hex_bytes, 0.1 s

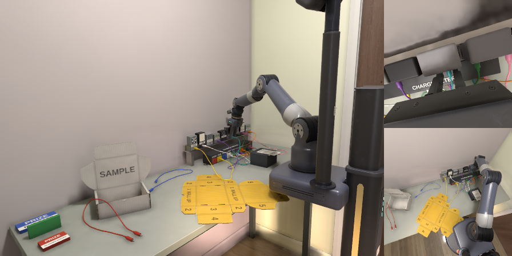R 255 428 1782, -17 97 16, 71 0 71, 25. Base. Camera 549, -1 20 98, 100 4 0

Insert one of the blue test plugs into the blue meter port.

7E27607A9822800775C57800800800
